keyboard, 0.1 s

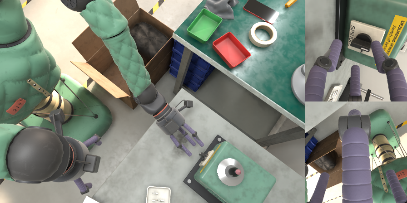R -167 585 24, 0 100 0, -63 0 -78, 102. L 139 800 85, 67 34 -66, 62 -74 25, 46. Camera 1659, 0 96 29, 100 0 0

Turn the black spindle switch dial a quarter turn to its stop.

L> d3 f1 s4 l3
